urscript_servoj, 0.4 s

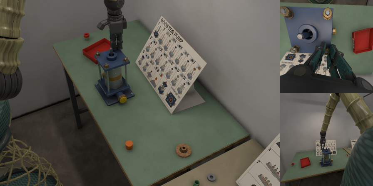R joints 147 -1 -13 117 16 -31 26, 644 -322 242, 0 1 -100, 77 64 1, 15. Torso joints 706. Base. Camera -357 -935 1112, 63 31 -71, 44 -90 0
servoj([2.5583, -0.0095, -0.2226, 2.0473, 0.2727, -0.5437, 0.4613])
rq_move(221)
set_torso([0.706])
set_base([0.000, 0.000, 0.0000])

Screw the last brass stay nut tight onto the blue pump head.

servoj([2.5059, -0.1883, -0.3532, 2.0448, 0.6300, -0.6325, 1.0566])
rq_move(229)
set_base([0.000, 0.000, 0.0003])
